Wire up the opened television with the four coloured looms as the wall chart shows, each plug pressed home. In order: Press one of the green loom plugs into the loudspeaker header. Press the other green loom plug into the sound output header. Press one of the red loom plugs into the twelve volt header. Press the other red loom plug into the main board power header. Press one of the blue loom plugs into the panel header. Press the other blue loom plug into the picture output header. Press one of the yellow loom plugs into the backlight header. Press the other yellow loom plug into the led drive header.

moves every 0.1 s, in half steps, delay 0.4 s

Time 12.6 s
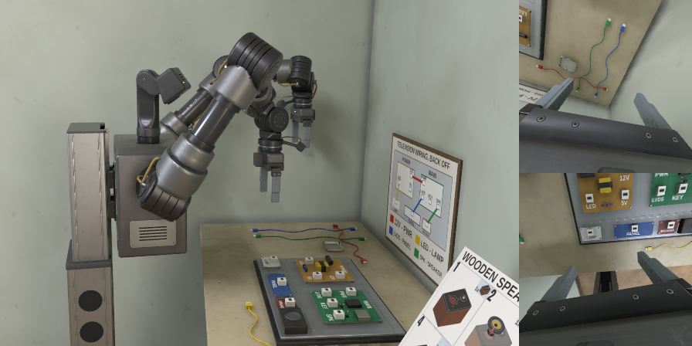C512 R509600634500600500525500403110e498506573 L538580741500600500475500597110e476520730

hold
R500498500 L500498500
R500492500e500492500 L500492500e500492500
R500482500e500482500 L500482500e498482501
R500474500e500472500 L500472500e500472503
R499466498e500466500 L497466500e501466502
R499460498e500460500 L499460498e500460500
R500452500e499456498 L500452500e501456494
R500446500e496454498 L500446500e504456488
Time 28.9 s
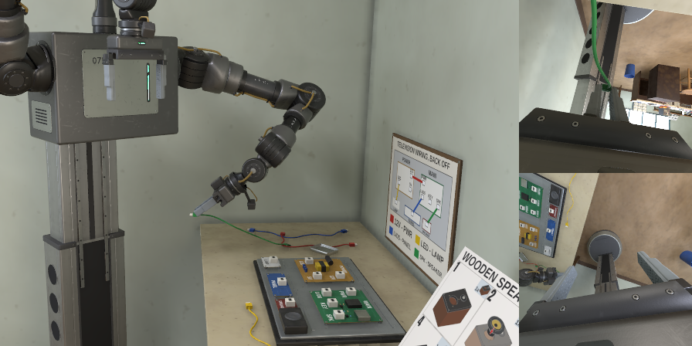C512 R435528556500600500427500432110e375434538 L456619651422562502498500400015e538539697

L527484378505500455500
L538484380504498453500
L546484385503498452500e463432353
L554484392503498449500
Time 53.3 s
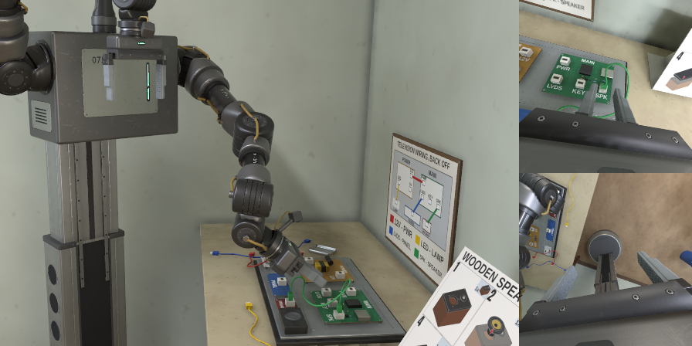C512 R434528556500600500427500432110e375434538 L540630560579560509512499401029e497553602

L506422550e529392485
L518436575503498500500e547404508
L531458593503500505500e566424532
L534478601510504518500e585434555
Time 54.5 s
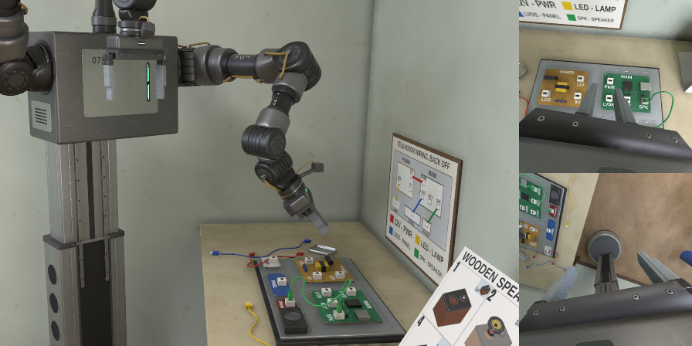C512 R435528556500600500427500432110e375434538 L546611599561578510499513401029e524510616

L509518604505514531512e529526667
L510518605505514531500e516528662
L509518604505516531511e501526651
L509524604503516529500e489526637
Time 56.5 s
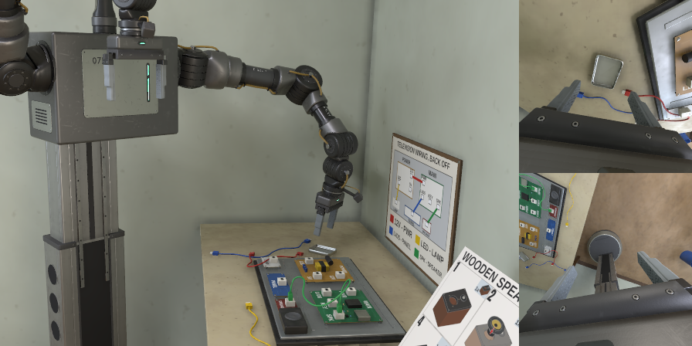C512 R435528556500600500427500432110e375434538 L556643691485598509446500416086e536526710

L500520500
L500540497500502500500
L502556499
L502552499
L500536500
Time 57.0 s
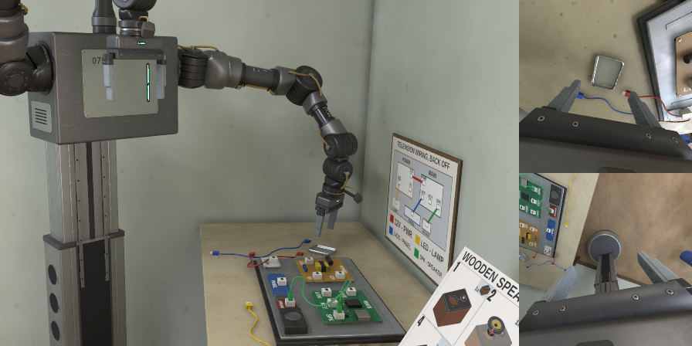C512 R434528556500600500427500432110e375434538 L556644691485599509446500416086e536527709

L500526500
L498520501
L500512500
L500508500
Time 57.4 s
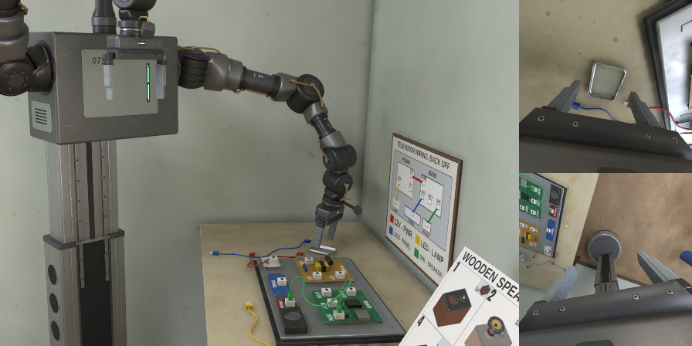C512 R435528556500600500427500432110e375434538 L556654690485598509446500416086e537534703

hold
L500502500
L500502500500500500497
hold
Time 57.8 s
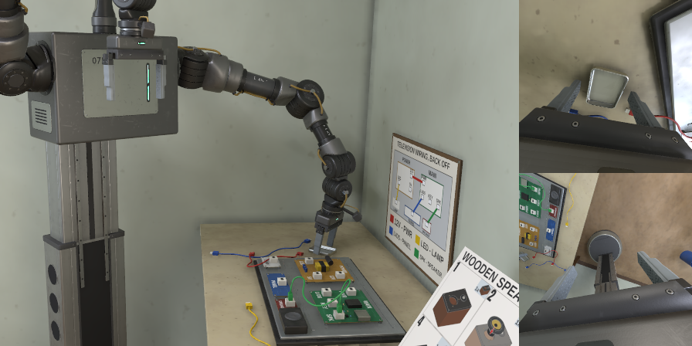C512 R434528556500600500427500432110e375434538 L556658691485598510446500416086e537537701

hold
L500498500500500500497
hold
L497500500500500500497
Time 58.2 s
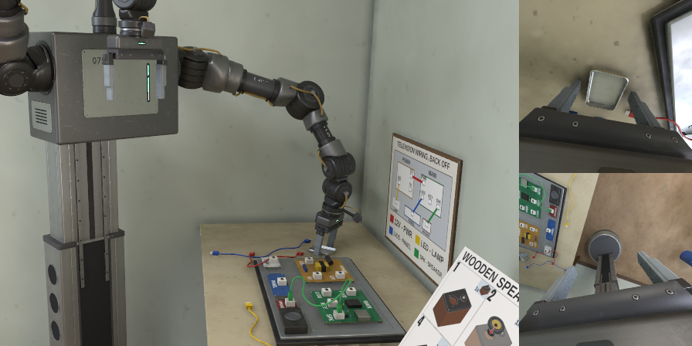C512 R435528556500600500427500432110e375434538 L556659690485598509446500416086e537538701

L497500500
L500500500500500500497
hold
L500500500500500500497
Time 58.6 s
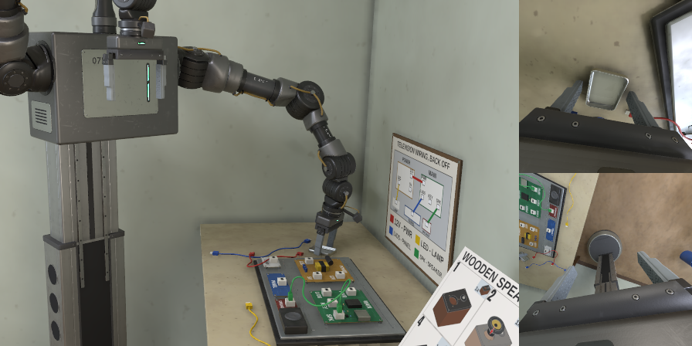C512 R434528556500600500427500432110e375434538 L556659690485598509446500416080e537538701

hold
L500498500500500500497
hold
L500500500500500500497
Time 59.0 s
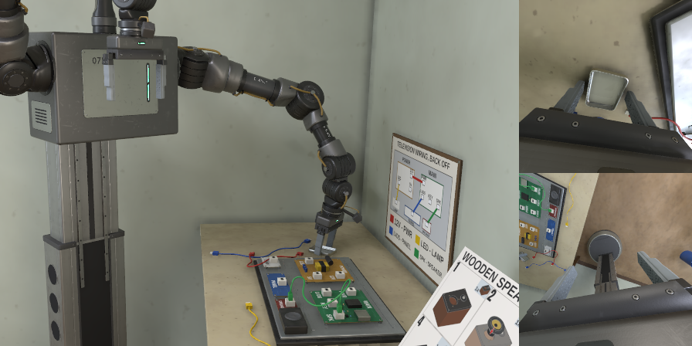C512 R434528556500600500427500432110e375434538 L556659690485598509446500416074e537538701

hold
L499500498500500500497
hold
L500500500500500500497
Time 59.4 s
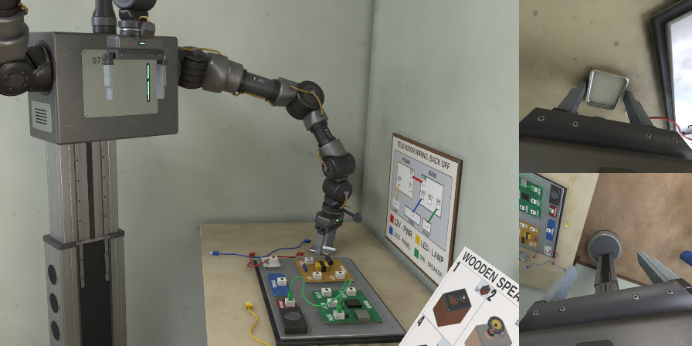C512 R434528556500600500427500432110e375434538 L556659690485598509446500416068e537538701

hold
L498500501500500500497
hold
L500500500500500500497
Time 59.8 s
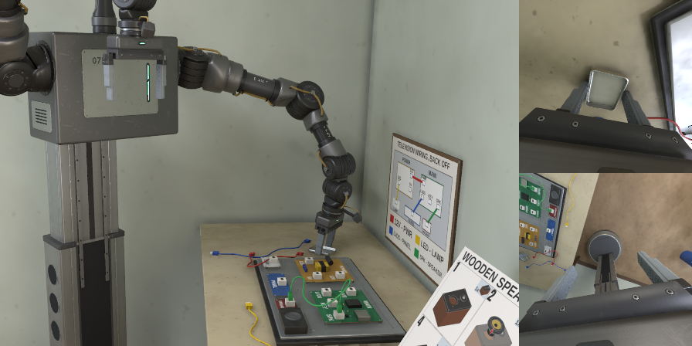C512 R435528556500600500427500432110e375434538 L556659690485598509446500416062e537538701

L500498500
L501492502500504500500
L502486503500508500500
L506484505500516500500
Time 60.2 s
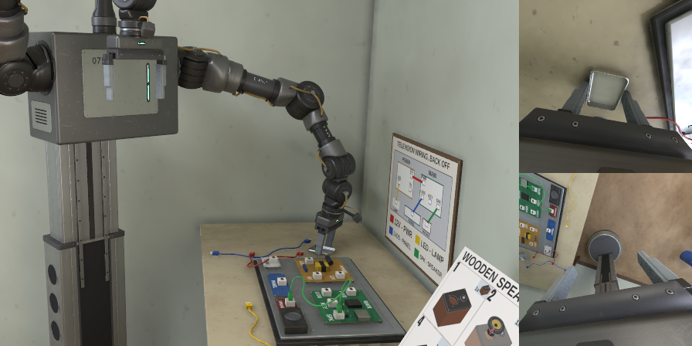C512 R434528556500600500427500432110e375434538 L556659690485598509446500416060e537538701

L509484509500522500500
L510488510500530500500
L511492512500534500500e497498507
L512496514500536500500e497504507
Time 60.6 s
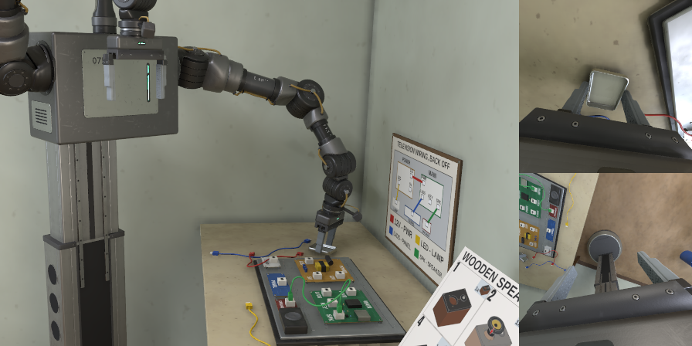C512 R435528556500600500427500432110e375434538 L557658691486598510442500418060e537537701

L513498515500536500500e498502504
L514500512500536500500
L513500515500538500500
L514500512500538500500
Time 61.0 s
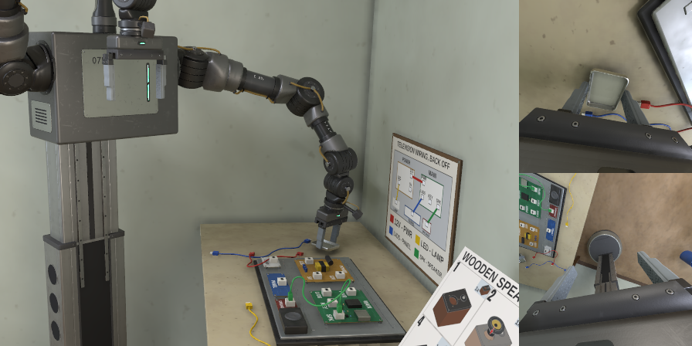C512 R434528556500600500427500432110e375434538 L559655693488598513425500434060e537535702

L514500512500536500500e497502507
L512502511500536500500
L510506515502534499500
L510508510499530498500
